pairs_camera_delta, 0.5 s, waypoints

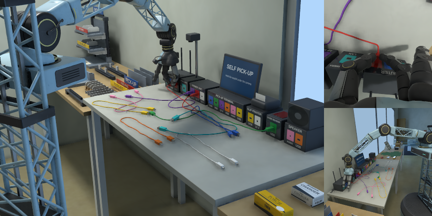R 47 -138 2340, 9 92 37, -59 -25 77, 6, tips 0 -17 175, 30 108 170, 0 12 177, -30 96 176. Base. Camera 705, -4 -94 -33

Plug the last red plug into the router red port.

position x=+5 y=-1 z=+4 rotation rx=+0.4 ry=-0.1 rz=-0.3 grip=-6 thumb thumb_x=+0 thumb_y=+29 thumb_z=-16 index index_x=+0 index_y=+1 index_z=-1 middle middle_x=+0 middle_y=-43 middle_z=-28 ring ring_x=+0 ring_y=-2 ring_z=+0 | base forward=+0 left=+0 turn_left=+0.0
